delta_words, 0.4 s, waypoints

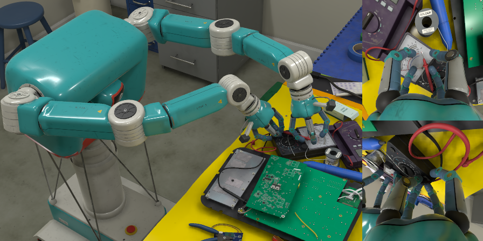R 217 965 1093, 60 80 9, -15 1 99, 11, tips 0 -9 124, 28 0 123, 0 15 124, -8 0 124. L 309 955 1058, 25 93 -25, -6 -25 -97, 41, tips 0 27 123, 26 0 123, 0 -27 122, -27 0 123. Camera 1010, -4 64 77, 100 6 0

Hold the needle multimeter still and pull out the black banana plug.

R right 1 down 4 away 1 tipaway 0 close 11t500516492i480500493m500478489r521500488 L down 15 near 1 tipleft 1 open 23t500501500i500500500m500477504r500500500
